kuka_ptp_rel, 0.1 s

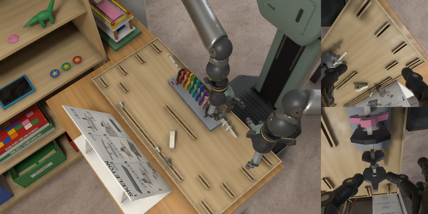R joints 107 7 -109 97 -56 15 6, 486 99 136, 0 26 -97, -100 5 1, 36, tips 0 -28 144, 23 78 145, 0 27 146, -23 80 144. L joints 124 53 -120 109 -71 18 5, 534 279 202, 11 -14 -98, 76 65 0, 93, tips 0 56 145, 23 -102 129, 0 -54 147, -23 -102 129. Torso joints 683. Base. Camera 971 438 1258, -25 -40 -88, -79 61 -5

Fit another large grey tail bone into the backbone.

R: PTP_REL {A1 0.04, A2 -0.68, A3 -0.25, A4 -0.74, A5 -0.32, A6 0.49, A7 -0.33}
R: GRIP(21.8)
L: GRIP(93.9)
